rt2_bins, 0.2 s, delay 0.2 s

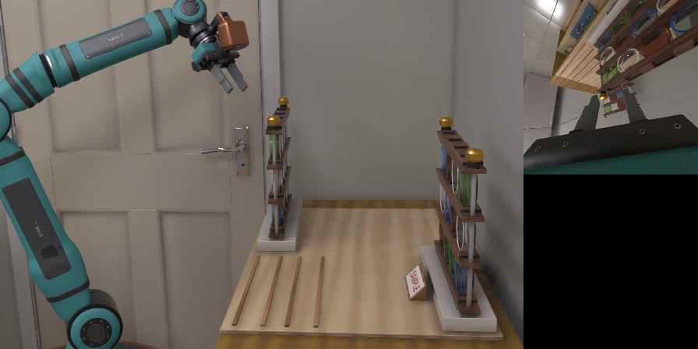R 438 133 384, 61 -26 -75, 37 93 -1, 42. Camera 1047 -1423 560, -32 92 -23, 95 33 -3

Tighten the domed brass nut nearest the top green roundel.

0 122 132 129 125 119 140 159
